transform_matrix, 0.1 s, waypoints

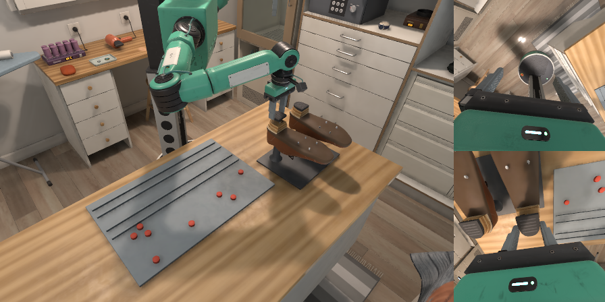R 443 -493 213, -1 0 -100, -63 -78 0, 45. L 417 184 371, 0 0 -100, 0 -100 0, 110. Base. Camera 376 -1391 797, -9 75 -65, 99 12 0
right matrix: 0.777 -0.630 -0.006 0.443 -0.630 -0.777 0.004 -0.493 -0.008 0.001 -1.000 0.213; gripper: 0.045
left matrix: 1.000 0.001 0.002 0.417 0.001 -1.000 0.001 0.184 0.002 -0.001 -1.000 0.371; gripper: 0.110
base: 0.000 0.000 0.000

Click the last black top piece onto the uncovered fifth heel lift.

right matrix: 0.771 -0.636 0.005 0.446 -0.636 -0.772 -0.003 -0.495 0.006 0.000 -1.000 0.198; gripper: 0.036
left matrix: 1.000 0.001 0.001 0.416 0.001 -1.000 0.002 0.184 0.001 -0.002 -1.000 0.371
base: 0.000 0.001 0.000
